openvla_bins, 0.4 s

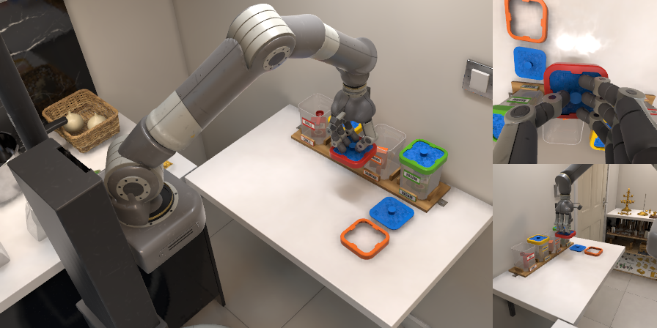R 297 -59 1510, 12 73 67, -72 -40 56, 18, tips 0 -20 175, 30 14 176, 0 21 178, -30 14 176. Camera 1193, -11 -73 -67

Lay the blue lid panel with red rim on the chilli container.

108 76 163 128 132 131 5 128 128 128 128 128 128 128 128 128 128 128 128
